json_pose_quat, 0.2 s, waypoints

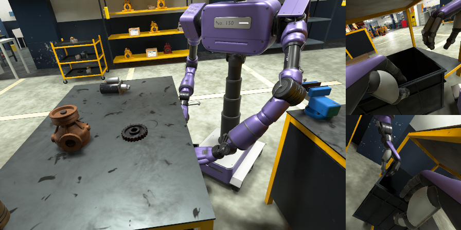R 441 -227 543, 29 12 -95, 85 41 31, 64, tips 26 37 218, 37 127 220, 7 127 220, -22 128 213, -48 132 191. L 597 17 476, -22 -31 -92, -54 83 -15, 0, tips 27 -72 217, 37 -96 219, 7 -96 220, -22 -97 213, -49 -98 191. Camera 1525 625 1539, -65 -57 -50, -63 77 -7
{"right": {"position": [0.441, -0.227, 0.543], "rotation": [0.092, 0.525, 0.836, 0.130], "gripper": 0.064, "thumb": [0.026, 0.037, 0.218], "index": [0.037, 0.127, 0.220], "middle": [0.007, 0.127, 0.220], "ring": [-0.022, 0.128, 0.213], "little": [-0.048, 0.132, 0.191]}, "left": {"position": [0.597, 0.017, 0.476], "rotation": [0.152, 0.265, -0.944, 0.123], "gripper": 0.000, "thumb": [0.027, -0.072, 0.217], "index": [0.037, -0.096, 0.219], "middle": [0.007, -0.096, 0.220], "ring": [-0.022, -0.097, 0.213], "little": [-0.049, -0.098, 0.191]}}

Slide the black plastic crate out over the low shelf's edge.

{"right": {"thumb": [0.027, 0.036, 0.218], "middle": [0.007, 0.127, 0.219], "ring": [-0.022, 0.129, 0.213]}, "left": {"position": [0.585, 0.050, 0.476], "rotation": [0.161, 0.258, -0.946, 0.116], "thumb": [0.031, -0.103, 0.203], "index": [0.036, -0.079, 0.212], "middle": [0.008, -0.085, 0.215], "ring": [-0.021, -0.092, 0.211], "little": [-0.048, -0.096, 0.191]}}
